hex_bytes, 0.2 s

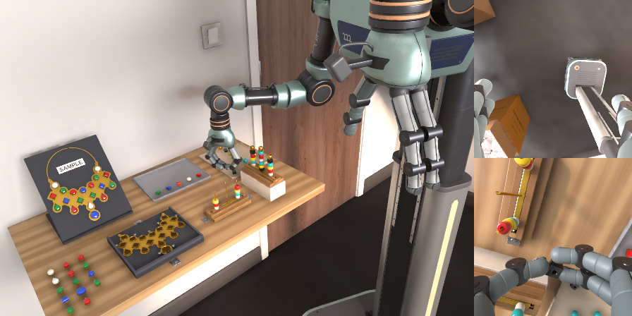R -88 642 1069, 0 100 0, -86 0 50, 5, tips 0 -13 130, 12 6 130, -12 12 131. L 163 244 428, 0 100 0, -29 0 96, 126, tips 0 75 145, 12 -74 147, -12 -74 147. Base. Camera 739, -4 49 87, 100 8 0

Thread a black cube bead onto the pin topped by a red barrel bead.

90A64D8117F37FC777FFF8008008008008008008008008008007F9803800800800000800800800800800800800800800800800800
